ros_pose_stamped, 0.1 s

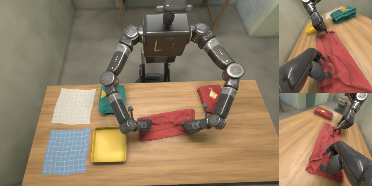R 535 -154 60, -25 0 -97, 0 100 0, 24, tips 15 20 124, 15 74 125, 6 44 74, -10 40 66, -22 39 59. L 556 120 67, -25 -6 -97, -24 97 0, 22, tips 15 -21 124, 15 -72 126, 7 -44 74, -10 -40 66, -21 -39 60. Base. Camera 782 -191 1074, -42 1 -91, 3 100 -1
right_pose: {position: {x: 0.5346, y: -0.1542, z: 0.0598}, orientation: {x: 0.001, y: -0.992, z: 0.002, w: 0.128}}
right_gripper: {position: 0.0242}
right_thumb: {thumb_x: 0.0147, thumb_y: 0.0199, thumb_z: 0.1240}
right_index: {index_x: 0.0154, index_y: 0.0744, index_z: 0.1251}
right_middle: {middle_x: 0.0061, middle_y: 0.0438, middle_z: 0.0744}
right_ring: {ring_x: -0.0097, ring_y: 0.0401, ring_z: 0.0660}
right_little: {little_x: -0.0216, little_y: 0.0388, little_z: 0.0595}
left_pose: {position: {x: 0.5557, y: 0.1198, z: 0.0671}, orientation: {x: 0.122, y: -0.984, z: 0.013, w: 0.127}}
left_gripper: {position: 0.0219}
left_thumb: {thumb_x: 0.0145, thumb_y: -0.0211, thumb_z: 0.1242}
left_index: {index_x: 0.0151, index_y: -0.0719, index_z: 0.1255}
left_middle: {middle_x: 0.0065, middle_y: -0.0440, middle_z: 0.0738}
left_ring: {ring_x: -0.0099, ring_y: -0.0401, ring_z: 0.0662}
left_little: {little_x: -0.0214, little_y: -0.0387, little_z: 0.0597}
base: {forward: 0.0000, left: 0.0000, turn_left: 0.000}

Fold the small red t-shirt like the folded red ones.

right_pose: {position: {x: 0.5256, y: -0.1515, z: 0.0667}, orientation: {x: 0.014, y: -0.998, z: 0.004, w: 0.057}}
right_thumb: {thumb_x: 0.0148, thumb_y: 0.0196, thumb_z: 0.1240}
right_index: {index_x: 0.0153, index_y: 0.0745, index_z: 0.1251}
right_middle: {middle_x: 0.0062, middle_y: 0.0438, middle_z: 0.0742}
right_ring: {ring_x: -0.0098, ring_y: 0.0409, ring_z: 0.0654}
right_little: {little_x: -0.0214, little_y: 0.0388, little_z: 0.0595}
left_pose: {position: {x: 0.5466, y: 0.1179, z: 0.0740}, orientation: {x: 0.114, y: -0.992, z: 0.005, w: 0.061}}
left_gripper: {position: 0.0218}
left_thumb: {thumb_x: 0.0146, thumb_y: -0.0208, thumb_z: 0.1242}
left_index: {index_x: 0.0150, index_y: -0.0720, index_z: 0.1255}
left_middle: {middle_x: 0.0065, middle_y: -0.0440, middle_z: 0.0739}
left_ring: {ring_x: -0.0099, ring_y: -0.0401, ring_z: 0.0664}
left_little: {little_x: -0.0210, little_y: -0.0387, little_z: 0.0591}
